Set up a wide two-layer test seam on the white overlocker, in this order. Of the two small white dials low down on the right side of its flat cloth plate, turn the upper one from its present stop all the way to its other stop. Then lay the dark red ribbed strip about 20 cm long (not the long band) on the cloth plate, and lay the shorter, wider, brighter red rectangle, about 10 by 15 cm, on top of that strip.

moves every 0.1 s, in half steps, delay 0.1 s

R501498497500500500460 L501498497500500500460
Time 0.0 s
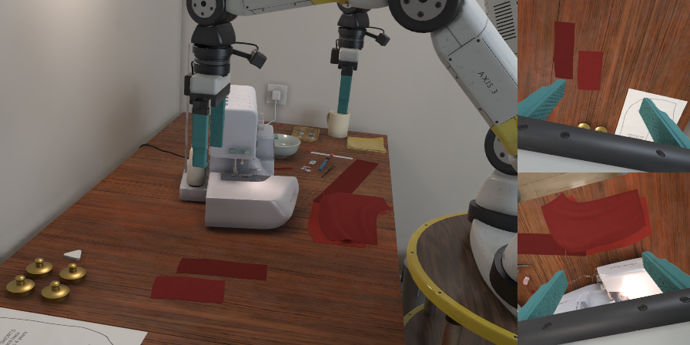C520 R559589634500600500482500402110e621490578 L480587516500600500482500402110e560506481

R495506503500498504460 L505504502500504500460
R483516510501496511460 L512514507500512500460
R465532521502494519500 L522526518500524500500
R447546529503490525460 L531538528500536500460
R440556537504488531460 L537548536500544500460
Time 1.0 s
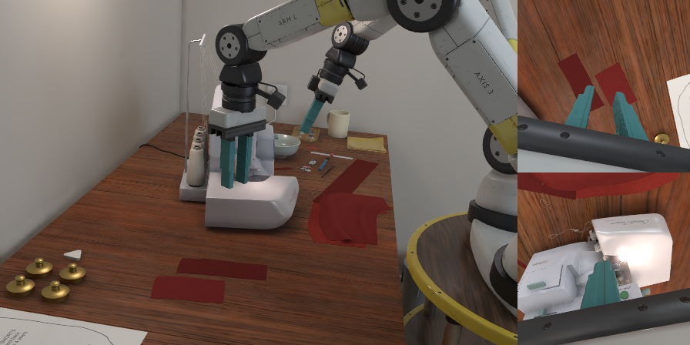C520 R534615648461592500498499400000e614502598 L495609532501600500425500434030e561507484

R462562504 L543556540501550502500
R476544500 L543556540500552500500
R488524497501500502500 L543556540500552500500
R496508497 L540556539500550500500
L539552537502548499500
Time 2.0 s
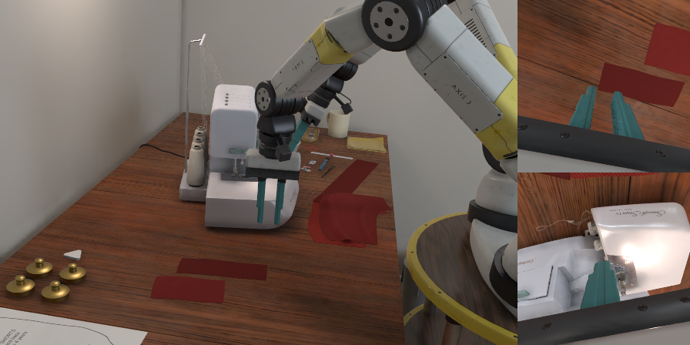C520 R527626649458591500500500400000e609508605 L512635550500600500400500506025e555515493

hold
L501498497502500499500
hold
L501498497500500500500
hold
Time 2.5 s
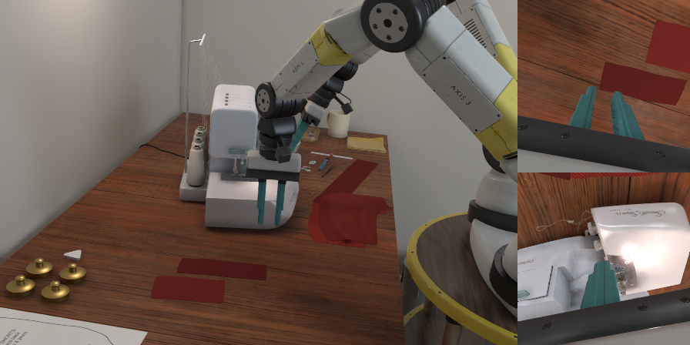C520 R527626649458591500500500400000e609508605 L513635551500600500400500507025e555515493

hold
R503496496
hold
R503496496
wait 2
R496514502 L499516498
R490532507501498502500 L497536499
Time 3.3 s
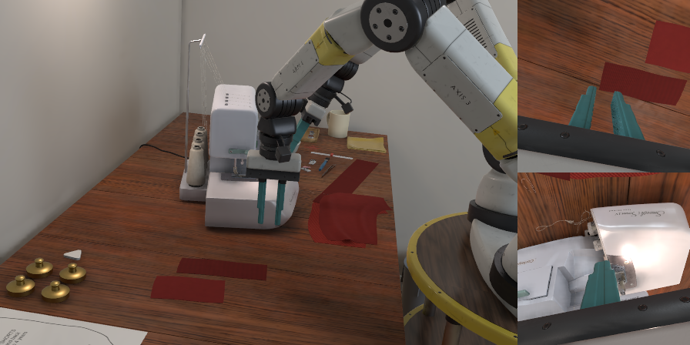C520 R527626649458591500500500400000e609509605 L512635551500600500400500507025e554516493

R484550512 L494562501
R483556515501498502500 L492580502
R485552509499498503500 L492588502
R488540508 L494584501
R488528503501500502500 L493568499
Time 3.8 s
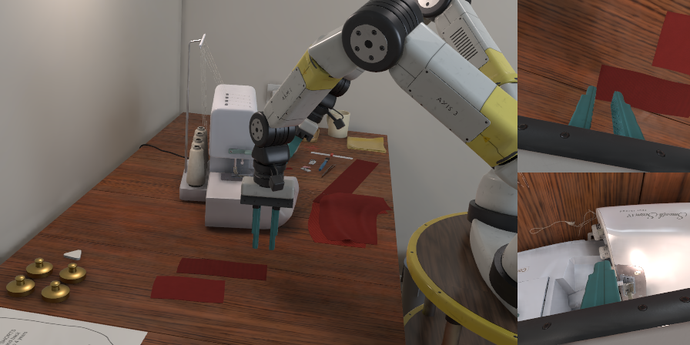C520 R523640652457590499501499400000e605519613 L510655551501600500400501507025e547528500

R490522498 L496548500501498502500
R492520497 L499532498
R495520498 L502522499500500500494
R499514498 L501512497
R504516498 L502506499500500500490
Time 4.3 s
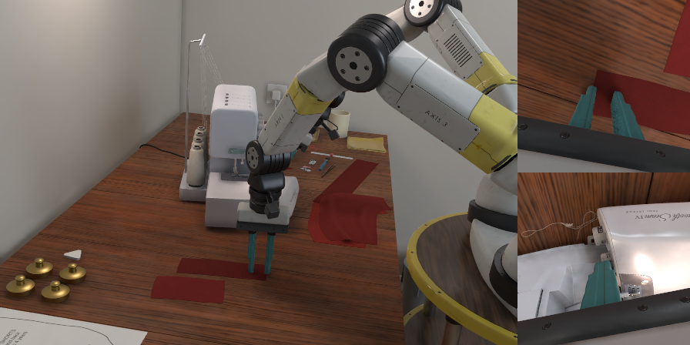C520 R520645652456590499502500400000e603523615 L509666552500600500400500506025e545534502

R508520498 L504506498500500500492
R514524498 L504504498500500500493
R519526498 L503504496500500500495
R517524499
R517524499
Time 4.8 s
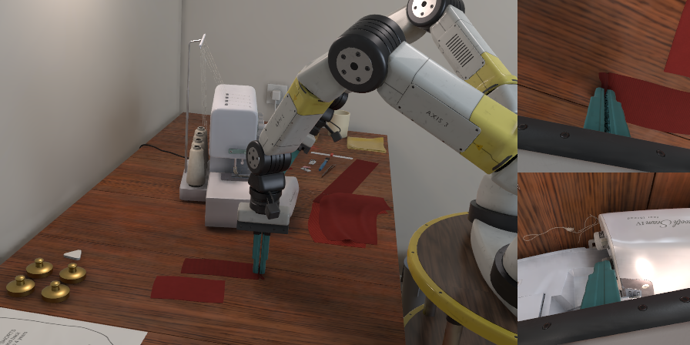C520 R523647652455590499502500400000e605523617 L509666552499600500400499506003e545534503

R514522498
R508514498
R505506497
R504494498
R508486498
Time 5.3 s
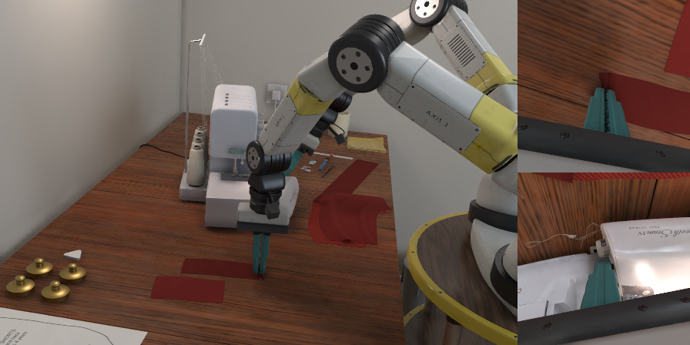C520 R525648652456590499502500400000e606523617 L509666552500600500400500506003e545533502

R507484497
hold
hold
R502498499
R499496498 L503502496
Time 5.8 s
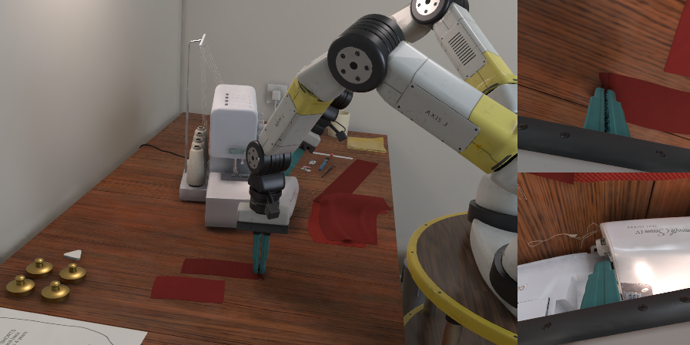C520 R526646652456590499502500400000e607522616 L509666552500600500400500506003e545533502

R484488499 L500486500
R470484496 L498464505500500504500
R474498497 L494434511502500508500
R488514499 L492410517501500511500
R497516499 L490398520500498513500
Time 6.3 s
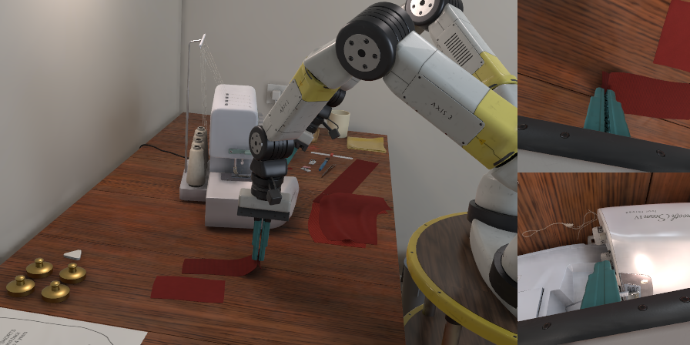C520 R521645652456590499502500400000e603523615 L508653554494600500400494506003e550525502

R501516497 L489394518500498513500
R508520498 L487392519500500513500
R514522498 L486392522500500513500
R519526498 L486394526500498515500
R516524497 L483398530501498517500
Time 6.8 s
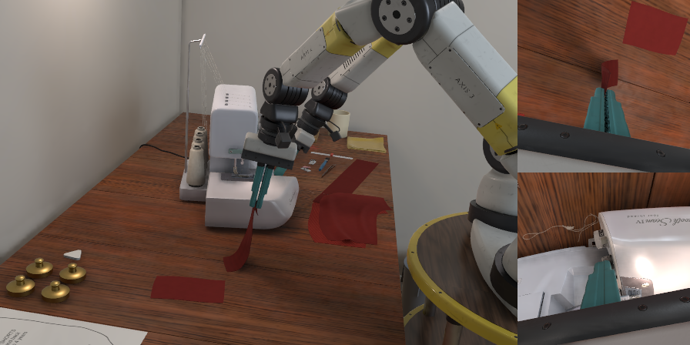C520 R523646652455590499502500400000e605523616 L504624561481598500402481505003e563511500

R514524498 L476406542501498522500
R514522498 L468416559499498527500
R514518498 L462430575499498531500
R512508497 L456448586501498535500
R512496497 L453466593503498539500
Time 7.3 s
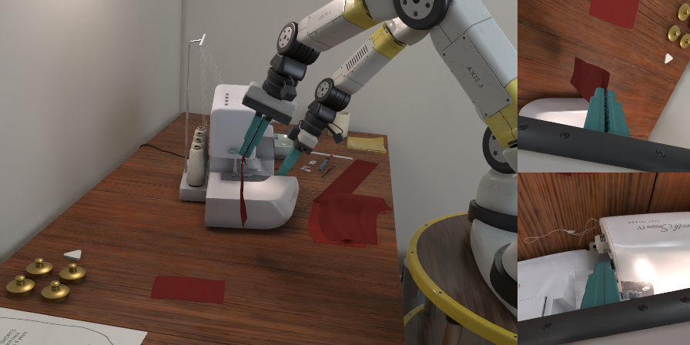C520 R524647652455589499502500400000e606523617 L494603579457590500410457503003e571510511

R512480497 L452478595503496539500
R510464498 L452486595501496539500
R513458499 L452490595501498539500
R514448498 L455490592502498537500
R517438499 L457490584503498534500
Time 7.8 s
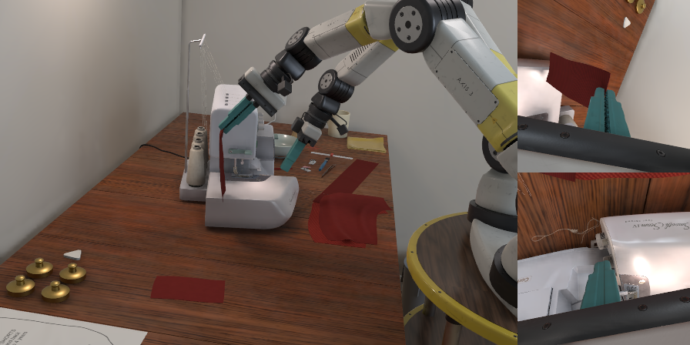C520 R527638652456590499502500400000e609517613 L481599605429570499430429500003e576527535

R514446498 L470492563502500528500
R512462497 L481496540500500520500
R507480497 L489498518
hold
hold
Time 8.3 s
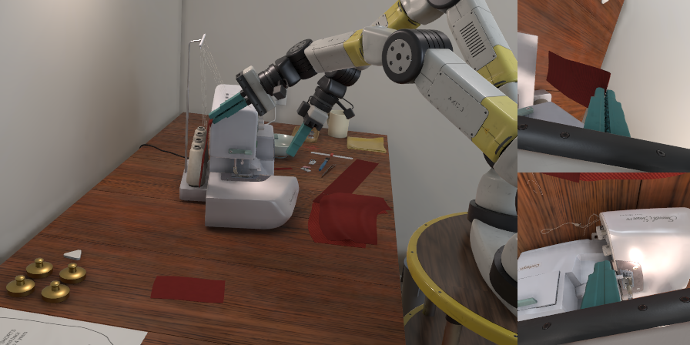C520 R529630652456590499501500400000e612512609 L475598616419559498441419499003e577540544

hold
hold
hold
L502498495
L503496492
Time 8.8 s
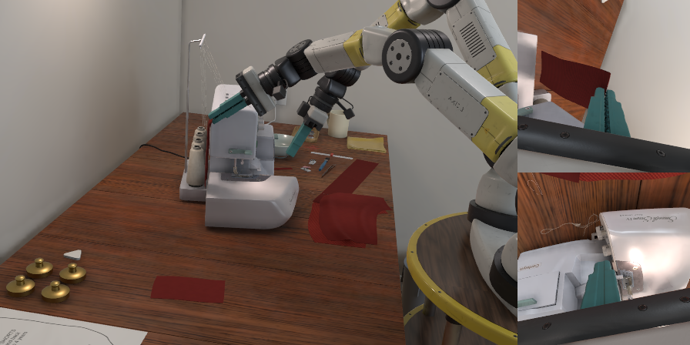C520 R529630652456590499501500400000e612512609 L475598616419559498441419499003e578539544

hold
hold
hold
hold
hold
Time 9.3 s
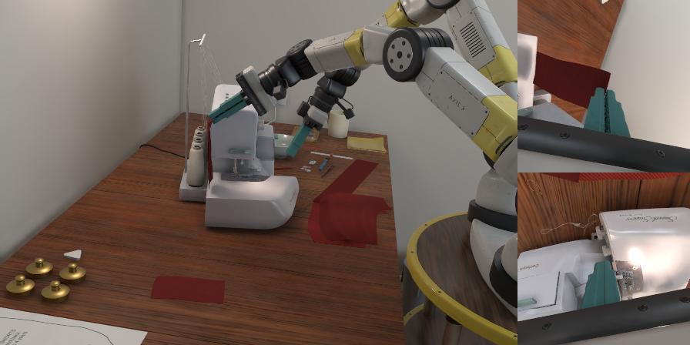C520 R529630652456590499502500400000e612512609 L475598615419559498441419499003e578539544

hold
hold
hold
hold
hold
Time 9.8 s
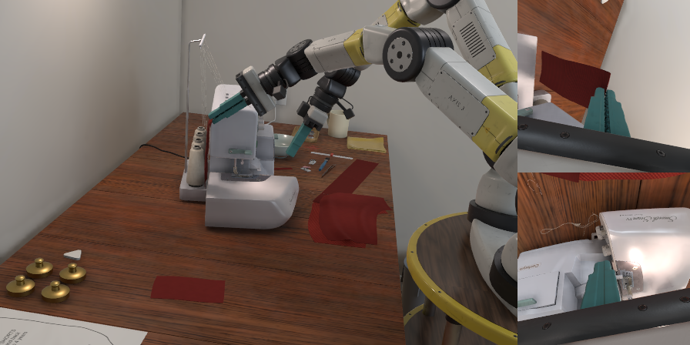C520 R529630652456590499502500400000e612512609 L475598615419559498441419499003e578539544

hold
hold
hold
hold
hold
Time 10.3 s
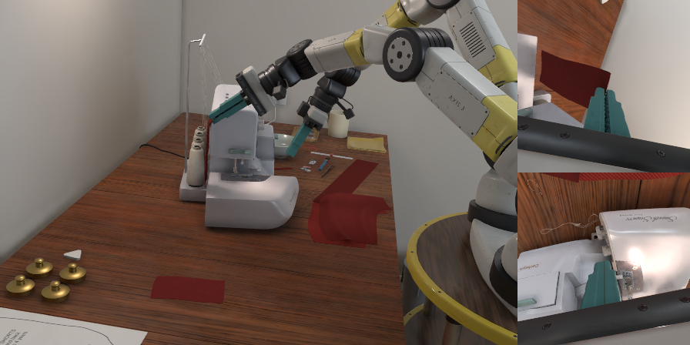C520 R529630652456590499502500400000e612512609 L475598615419559498441419499003e578539544

hold
hold
hold
hold
hold
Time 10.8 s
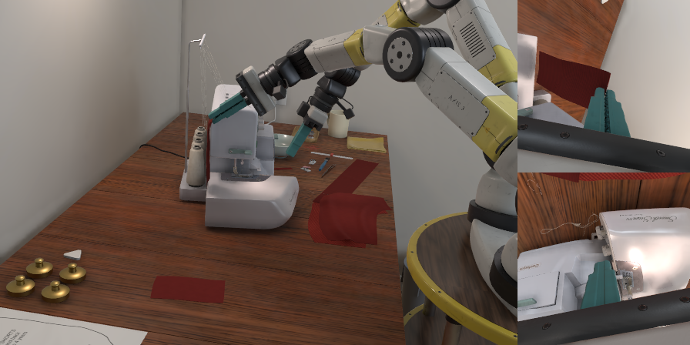C520 R529630652456590499502500400000e612512609 L475598615419559498441419499003e578539544

hold
hold
hold
hold
hold
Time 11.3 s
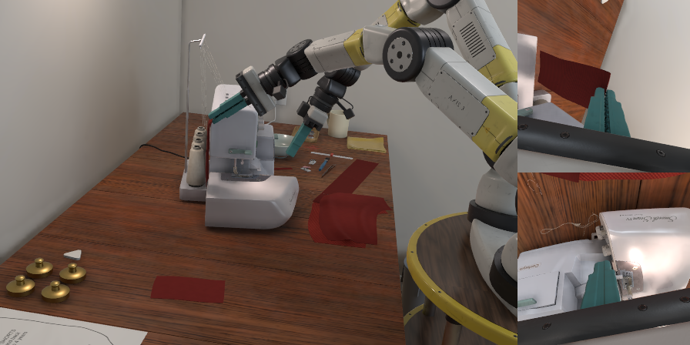C520 R529630652456590499502500400000e612512609 L475598615419559498441419499003e578539544

hold
hold
hold
hold
hold
hold
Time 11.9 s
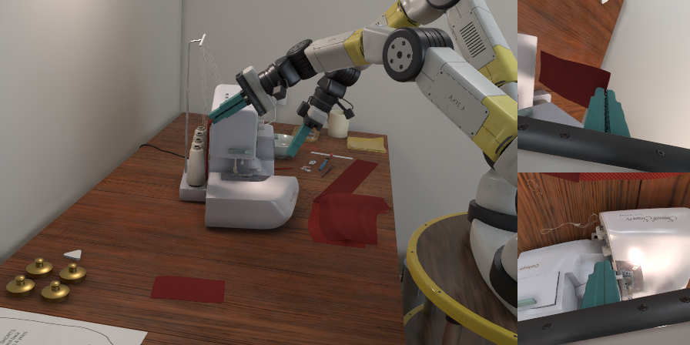C520 R529630652456590499502500400000e612512609 L475598615419559498441419499003e578539544

hold
hold
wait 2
R512488503 L514512498500500496500
R528478509501500497500 L528526498501500488500
R545464516500500496500 L542540500500500482500
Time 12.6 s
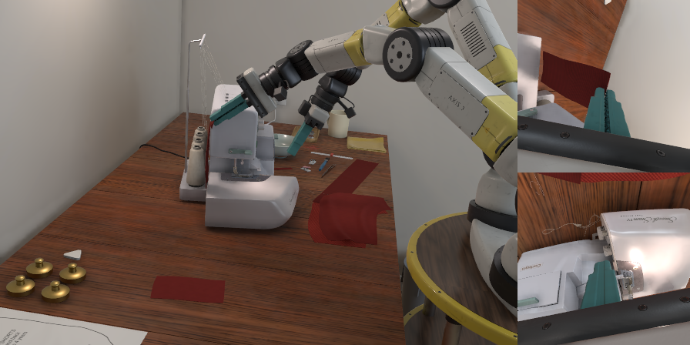C520 R532628654457590499502500400000e613510608 L478601616422562499438422499003e578538543

R559454523500500496540 L549550501501500478500
R570452531500500496540 L554556501501500478500
R572452535501500493540 L555556501500500476500
R572454541500500491540 L558556502501500473500
R572458546499500494540 L556554502501500473500
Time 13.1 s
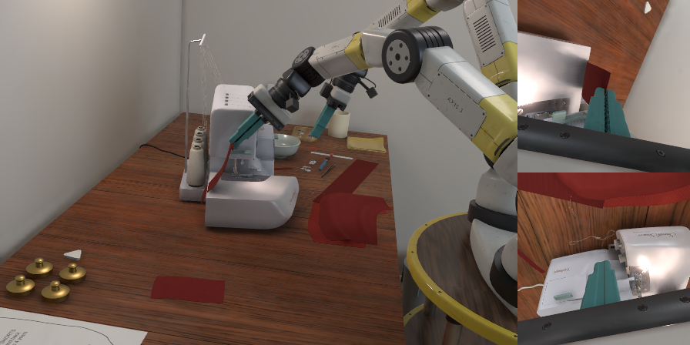C520 R550616663462593500501500400018e622504604 L492616617438578499422438499003e576539543

R569462545499500494540 L556552502501500473500
R562466537499500494540 L555550501502500471500
R546474527500500496540 L554546501501500469500
R531482519501500497531 L554542503501500469500
R517490508 L554542501501500469500
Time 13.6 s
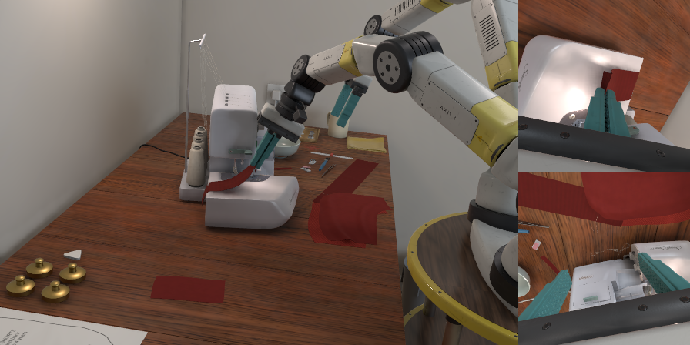C520 R564608673466594499501500400110e626503604 L507630618461592499408461498003e572544542

L551540501501500469500
L544534499501500473500
L538526500500500482500
L529520500502500490500
L521516497501500497522
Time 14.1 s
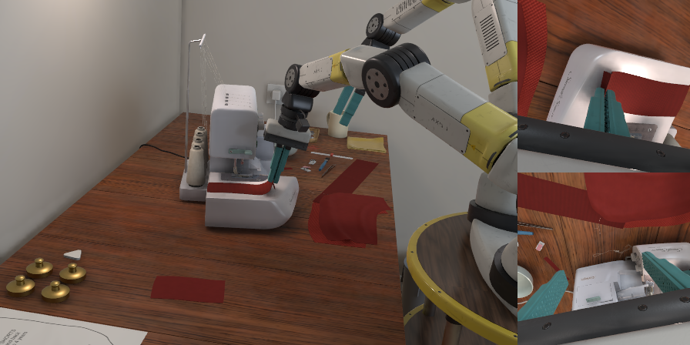C520 R564608673466594499501500400110e627503604 L518639619481598500402481498003e568549542

L512508497500500500500
L505500497500500500540
L501498497500500500540
L501498497500500500530
hold
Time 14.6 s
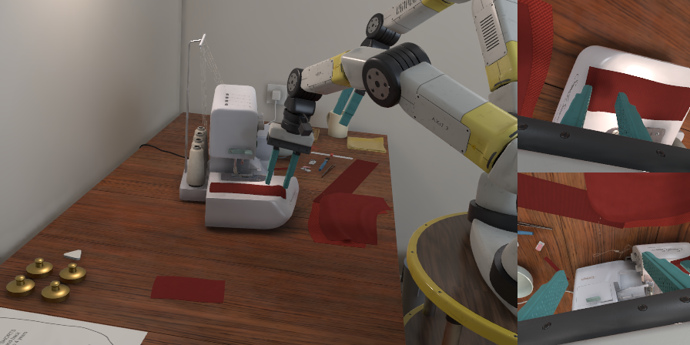C520 R564608673466594499501500400110e626503604 L519640619481598500402481498045e569549542

hold
L506482493
L510462489
L514440482
L513432472500500500476e496448469
L501444446501500497500e484442452
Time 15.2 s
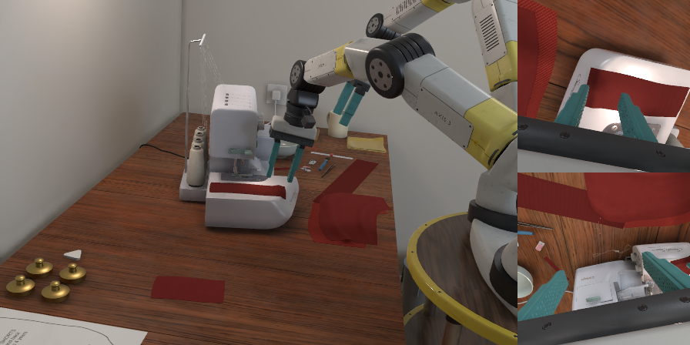C520 R564608673466594499501500400110e626503604 L521631617481598500402481498045e569539537

L486468423499502494500
L475492408499502494500
L468510402499502494500
L466518399499502494500
L467520401499502494500
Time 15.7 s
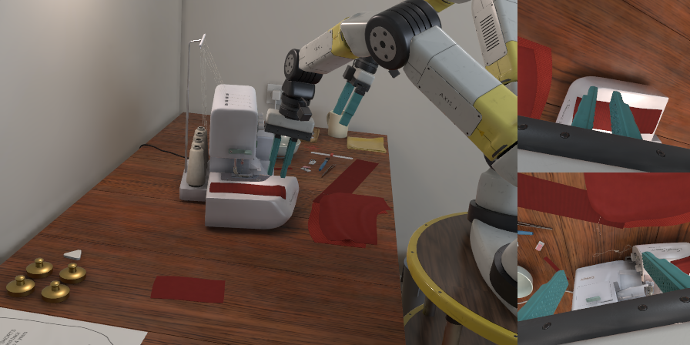C520 R564608673466594499501500400110e626503604 L515627594485599500401485500021e562525519

L465518402499502494500
L464518400499502494500
L464518400501502493500
L465518402501502493500
L465518402499502494500
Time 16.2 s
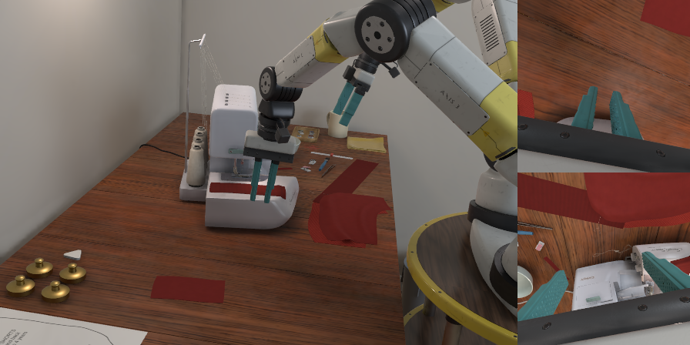C520 R564608673466594499501500400110e626503604 L505633567491600501400491502021e554521502

L465518402499502494500
L467520401499502494500
L467520401499502494500
L468516407499500494500
L470514417500500496500
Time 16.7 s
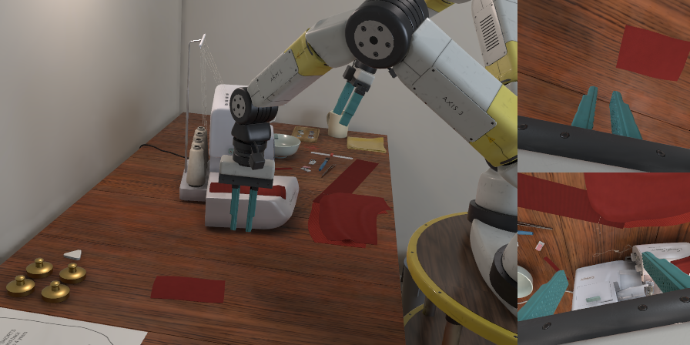C520 R564608673466594499501500400110e627504604 L495638541498600500400498504021e547521485

L479512435498502496500
L486508456499502498500
R502498499 L494502478
hold
hold
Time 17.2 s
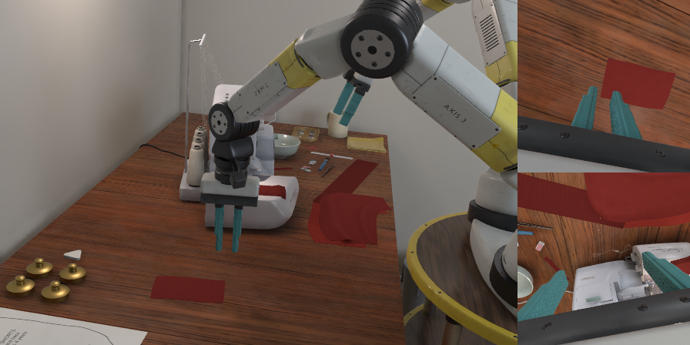C520 R564608673466594500501500400110e627504604 L491641528500600500400500505021e545522479

hold
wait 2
L502500499
L503500501
hold
hold
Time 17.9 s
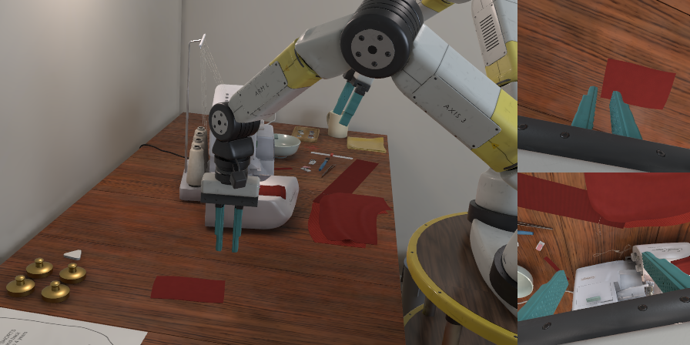C520 R564608673466594499501500400110e627504604 L491641529500600500400500505021e545523480

L501498497
hold
L499506498
L497520499
L495540498
L490558498
L488570499
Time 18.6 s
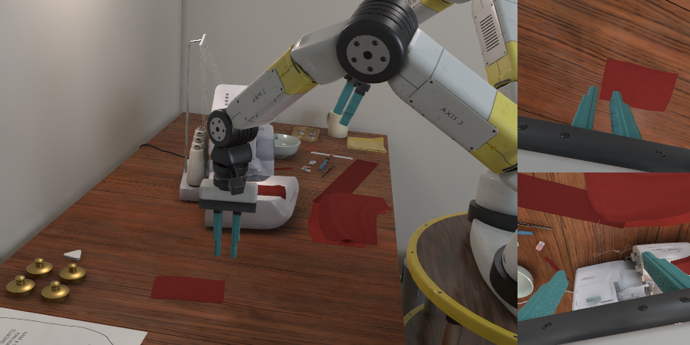C520 R564608673466594500501500400110e627504604 L490648529500600500400500505021e542528481

L488572499
L490560498500498500500
L495542498
L499528498
L499522498
